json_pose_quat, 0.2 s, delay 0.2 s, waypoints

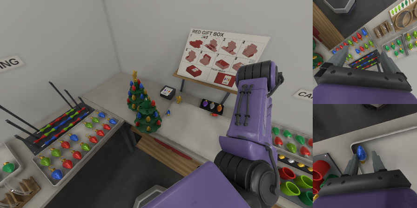R 56 -522 38, -2 -1 -100, 88 47 -2, 41. L 474 402 424, 0 -1 -100, 21 98 -1, 94. Base. Head -28 46. Camera 120 -36 711, 61 -33 -72, -47 -88 0
{"right": {"position": [0.056, -0.522, 0.038], "rotation": [0.006, -0.515, -0.857, 0.007], "gripper": 0.041}, "left": {"position": [0.474, 0.402, 0.424], "rotation": [0.001, -0.104, -0.995, 0.003], "gripper": 0.094}, "base": [0.000, 0.000, 0.000], "head": [-0.487, 0.803]}

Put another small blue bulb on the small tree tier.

{"right": {"position": [0.059, -0.521, 0.020], "rotation": [-0.001, -0.514, -0.858, -0.001], "gripper": 0.037}, "left": {"position": [0.475, 0.401, 0.425], "rotation": [0.001, -0.104, -0.995, 0.002]}, "head": [-0.487, 0.800]}
